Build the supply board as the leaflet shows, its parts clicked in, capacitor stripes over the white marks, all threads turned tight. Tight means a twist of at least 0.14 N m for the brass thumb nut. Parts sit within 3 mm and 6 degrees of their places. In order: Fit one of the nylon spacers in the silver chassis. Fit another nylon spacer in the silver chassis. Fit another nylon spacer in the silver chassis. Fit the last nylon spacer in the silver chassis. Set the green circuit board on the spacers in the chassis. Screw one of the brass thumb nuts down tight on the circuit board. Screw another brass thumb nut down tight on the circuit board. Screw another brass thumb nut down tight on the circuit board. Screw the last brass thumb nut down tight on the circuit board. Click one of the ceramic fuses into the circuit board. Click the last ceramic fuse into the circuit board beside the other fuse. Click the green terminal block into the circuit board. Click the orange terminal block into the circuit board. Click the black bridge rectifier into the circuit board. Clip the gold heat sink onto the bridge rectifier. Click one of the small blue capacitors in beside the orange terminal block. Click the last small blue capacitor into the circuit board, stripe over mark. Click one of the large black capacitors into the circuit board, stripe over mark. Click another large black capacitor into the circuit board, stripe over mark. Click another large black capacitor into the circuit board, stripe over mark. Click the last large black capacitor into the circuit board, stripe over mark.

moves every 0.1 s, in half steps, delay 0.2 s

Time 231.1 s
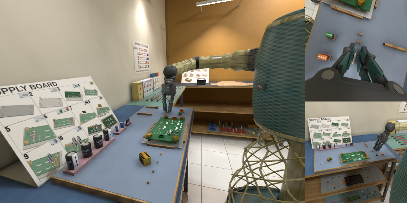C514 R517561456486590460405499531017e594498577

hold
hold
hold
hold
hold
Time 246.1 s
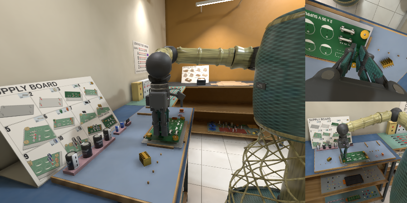C514 R503556372500600499469499405011e524484490

hold
R500500500
hold
hold
R500500500500500500511
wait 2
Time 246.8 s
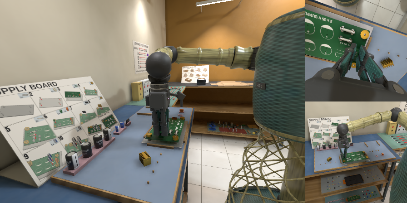C514 R503556372500600499469499405011e524484490

R500500500
hold
hold
R501482503e501496503
R505464509500500500506e505486513
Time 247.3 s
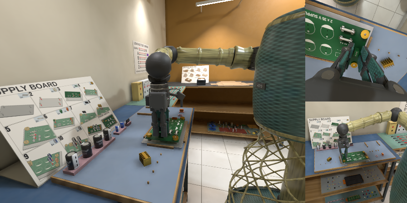C514 R503556372500600499469499405022e524484490

R516460536e512482539
R530468567e522480566
R538474593e533480593
R543478609e543488606
R548484613e550492610
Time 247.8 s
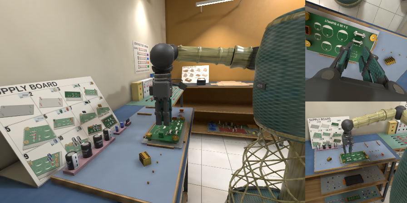C514 R509547386499600499469499405028e529479504

R547492615e556498611
R547496615e562504611
R549500616e569502606
R547504615e576504605
R548508613e583510601
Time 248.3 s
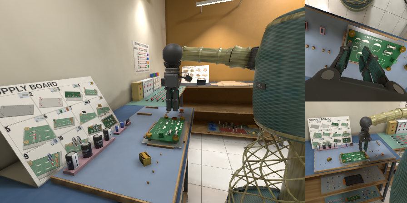C514 R520545414499600499469499405028e541478529

R548514613e589518597
R547520611e596520596
R541526599e590522580
R534530582e578526564
R524534558503502499500e554524541
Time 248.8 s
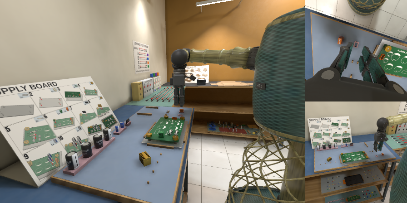C514 R534549447499600499469499405028e571483562

R515534534e531518523
R507524514
R501510503
R500502500
hold
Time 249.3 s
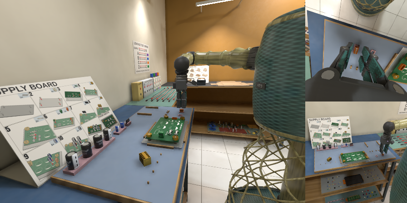C514 R538556456499600500468499405028e579487569

hold
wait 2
R501512498
R501522498500498500500
R500524500
R500520500
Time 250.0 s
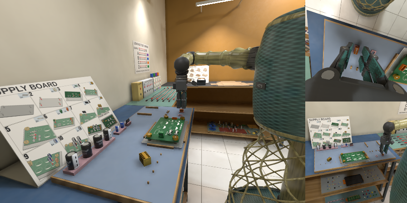C514 R538558456499600500468500405028e579488569

R501514498
R501506498
hold
R500500500500500500472
hold
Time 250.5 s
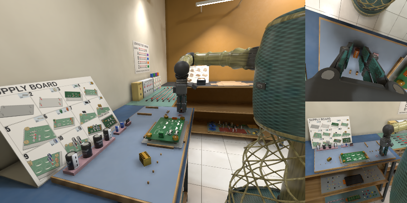C514 R538562456499600500469500405028e578489569

hold
hold
hold
hold
R499482497e500500500
R497464492
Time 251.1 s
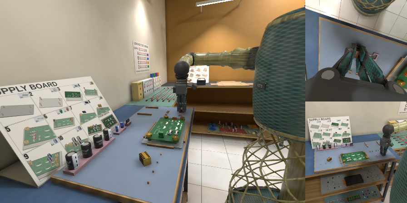C514 R538562456499600500469500405011e579489569

R490450471
R479446446
R467454420e424468437
R459466405e411480422
R459482401e410486413
